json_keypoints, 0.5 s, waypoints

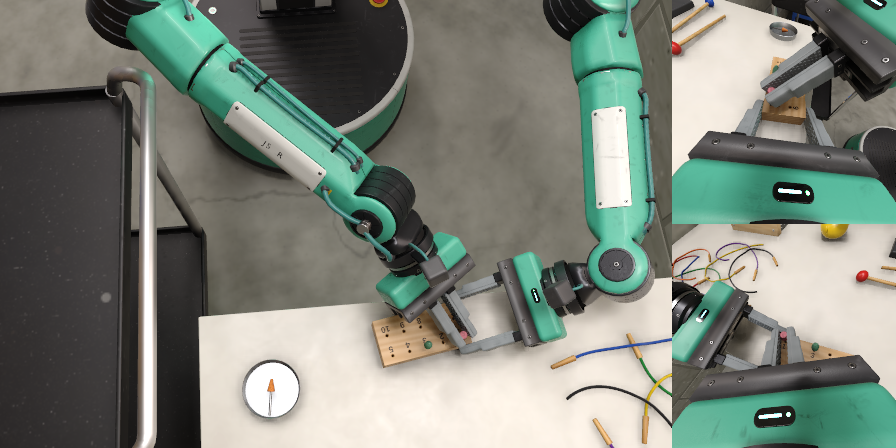R 856 177 55, 66 47 -58, 58 -81 0, 10. L 838 187 24, 14 -87 -48, -99 -16 0, 60. Camera 991 1 912, -32 3 -95, 9 100 1
{"right": {"points": [776.1, 120.4, 124.5, 846.8, 189.5, 54.9, 864.3, 165.2, 54.9]}, "left": {"points": [821.1, 290.7, 81.8, 798.2, 180.6, 23.8, 877.0, 193.1, 23.9]}}

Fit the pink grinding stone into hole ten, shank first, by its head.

{"right": {"points": [769.8, 75.5, 154.7, 841.0, 144.0, 85.1, 858.0, 120.4, 85.3]}, "left": {"points": [820.3, 291.6, 81.3, 802.4, 182.3, 23.5, 871.2, 193.2, 23.5]}}
